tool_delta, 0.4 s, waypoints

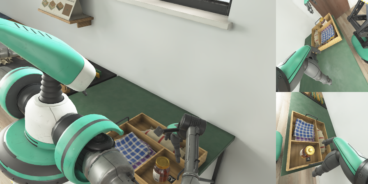R 161 663 696, 5 100 1, -20 0 98, 96, tips 15 -12 123, 24 106 124, 7 106 125, -10 40 66, -22 39 59. L -279 666 1087, 6 99 12, -87 0 49, 71, tips 15 12 123, 15 -104 124, 6 -44 74, -10 -40 66, -21 -39 60. Base. Camera 888, 2 52 85, 100 -5 0

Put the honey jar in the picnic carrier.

R487448479500496494500t500500500i500500500m500500500r500500500l501501500 L500500500500500500501t500500500i500498499m500500500r500500500l500500500 B500500500
